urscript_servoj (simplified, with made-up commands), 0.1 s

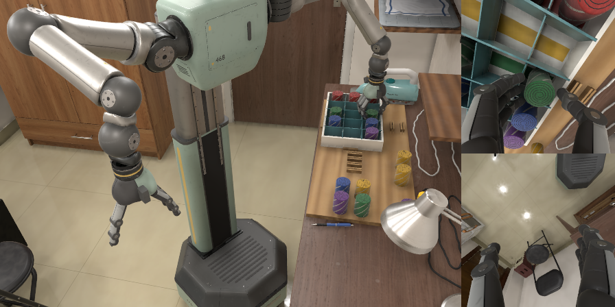R joints -12 119 3 105 -72 24 23, 420 -523 1188, 0 0 -100, 0 100 0, 126, tips 0 -75 145, 23 74 147, 0 74 147, -23 74 147. L joints 83 94 -135 86 -37 3 -40, 237 652 849, 1 1 -100, 56 83 1, 60, tips 0 41 145, 23 -30 147, 0 -36 146, -23 -30 147. Torso joints 887. Base. Camera 1081 -757 1880, -63 47 -61, 64 76 -7
right: servoj([-0.2081, 2.0703, 0.0477, 1.8409, -1.2540, 0.4208, 0.4033])
right: rq_move(0)
right: set_thumb([0.000, -0.075, 0.145])
right: set_index([0.023, 0.074, 0.147])
right: set_middle([0.000, 0.074, 0.147])
right: set_ring([-0.023, 0.074, 0.147])
left: servoj([1.4432, 1.6358, -2.3546, 1.5074, -0.6523, 0.0519, -0.7013])
left: rq_move(135)
left: set_thumb([0.000, 0.041, 0.145])
left: set_index([0.023, -0.030, 0.147])
left: set_middle([0.000, -0.036, 0.146])
left: set_ring([-0.023, -0.030, 0.147])
set_torso([0.887])
set_base([0.000, 0.000, 0.0000])

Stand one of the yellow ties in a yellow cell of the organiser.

left: rq_move(133)
left: set_index([0.023, -0.036, 0.147])
left: set_middle([0.000, -0.037, 0.146])
left: set_ring([-0.023, -0.037, 0.147])
set_base([0.000, 0.000, -0.0002])
